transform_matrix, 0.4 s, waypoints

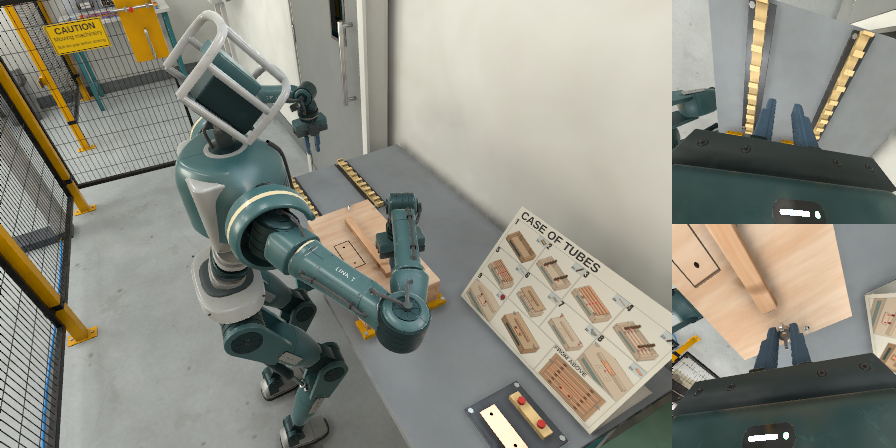R 338 -250 145, -1 0 -100, 97 -25 -1, 17. L 354 353 188, 1 2 -100, 100 0 1, 23. Base. Camera -55 -860 941, 27 70 -66, 90 -42 -8
right matrix: 0.246 0.969 -0.013 0.338 0.969 -0.246 -0.001 -0.250 -0.004 -0.013 -1.000 0.145; gripper: 0.017
left matrix: 0.002 1.000 0.006 0.354 1.000 -0.002 0.016 0.353 0.016 0.006 -1.000 0.188; gripper: 0.023
base: 0.000 0.000 0.000

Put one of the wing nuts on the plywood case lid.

right matrix: 0.246 0.969 -0.011 0.357 0.969 -0.246 0.002 -0.102 -0.001 -0.011 -1.000 0.141; gripper: 0.009
left matrix: 0.002 1.000 0.006 0.354 1.000 -0.002 0.015 0.353 0.015 0.006 -1.000 0.189
